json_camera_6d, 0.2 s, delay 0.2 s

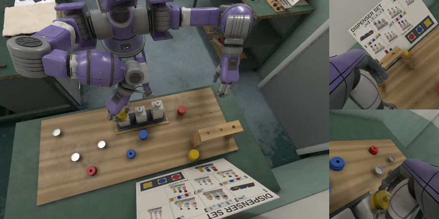R -190 25 696, -7 42 90, -72 61 -34, 36, tips 14 20 124, 24 71 125, 6 72 126, -10 43 56. L 214 -93 643, -7 42 90, -8 -91 41, 50, tips 15 -14 124, 23 -80 126, 7 -80 125, -10 -40 66. Base. Camera 766, 7 -42 -90
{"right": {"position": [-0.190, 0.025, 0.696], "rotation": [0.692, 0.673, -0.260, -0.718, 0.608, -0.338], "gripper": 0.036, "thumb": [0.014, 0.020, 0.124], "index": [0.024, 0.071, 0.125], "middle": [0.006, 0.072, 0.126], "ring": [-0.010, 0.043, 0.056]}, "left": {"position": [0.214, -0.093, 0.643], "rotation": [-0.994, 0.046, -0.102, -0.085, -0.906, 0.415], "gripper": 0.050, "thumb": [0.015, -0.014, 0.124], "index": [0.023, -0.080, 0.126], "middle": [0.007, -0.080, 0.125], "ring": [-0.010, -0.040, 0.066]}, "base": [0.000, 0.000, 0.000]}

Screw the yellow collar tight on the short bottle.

{"right": {"position": [-0.191, 0.025, 0.696], "rotation": [0.790, 0.577, -0.207, -0.609, 0.701, -0.372], "gripper": 0.045, "thumb": [0.014, 0.015, 0.124], "index": [0.024, 0.077, 0.125], "middle": [0.006, 0.078, 0.126], "ring": [-0.010, 0.042, 0.058]}, "left": {"position": [0.214, -0.093, 0.643], "rotation": [-0.994, 0.047, -0.101, -0.085, -0.906, 0.415], "gripper": 0.050, "thumb": [0.015, -0.014, 0.124], "index": [0.024, -0.080, 0.125], "middle": [0.007, -0.080, 0.125], "ring": [-0.010, -0.040, 0.065]}, "base": [0.000, 0.000, 0.000]}
